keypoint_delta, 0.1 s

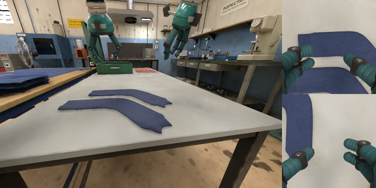R 119 -15 425, -14 89 44, 68 -24 69, 45, tips 0 -31 146, 12 30 147, -12 30 147. L -145 -1 462, -2 92 39, 100 0 5, 44, tips 0 31 146, 12 -30 147, -12 -30 147. Base. Head 0 20. Camera 173, 0 34 94, 100 0 0

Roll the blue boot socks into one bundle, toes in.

R497508500508504486489505491t500500500i500500500m500500500 L492510507494504490503504489t500500500m500500500 B500500500 E500500
